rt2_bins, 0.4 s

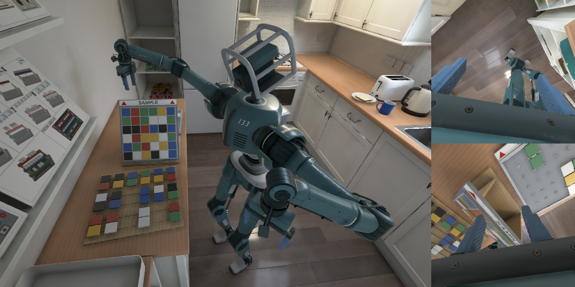R 413 -617 371, -1 -1 -100, -71 -70 1, 57. L 271 401 296, 0 0 -100, 34 -94 0, 110. Base. Camera 575 602 876, -41 -67 -62, -87 49 4

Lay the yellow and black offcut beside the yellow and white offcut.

0 189 194 121 128 130 92 123 128 128 128 128 128 128 0 128 128 128
